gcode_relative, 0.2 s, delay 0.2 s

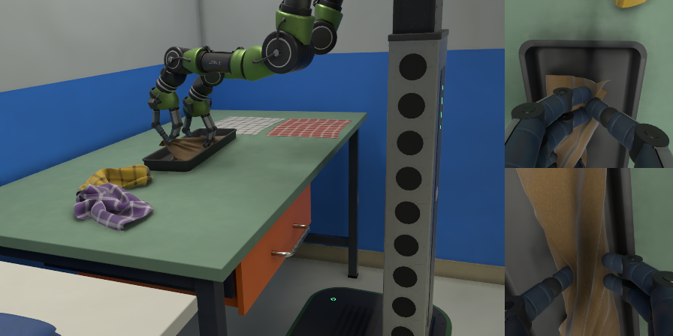R 551 13 843, -5 0 -100, -100 -4 5, 26, tips 0 -22 146, 12 21 147, -12 21 147. L 571 161 891, 0 0 -100, 100 5 0, 0, tips 0 6 145, 12 -6 147, -12 -5 147. Base. Camera -269 1350 1204, 41 -87 -28, -91 -42 -5

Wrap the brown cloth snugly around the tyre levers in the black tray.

T1 G91 G1 X1.1 Y0.2 Z0.2 A0.0 B0.0 C0.0 S16.0
T1 M100 (thumb) 0.0 5.1 0.1
T1 M100 (index) 0.0 -5.2 -0.1
T1 M100 (middle) 0.0 -5.5 -0.4
T2 G91 G1 X0.0 Y0.0 Z0.0 A0.0 B0.0 C0.0 S0.3
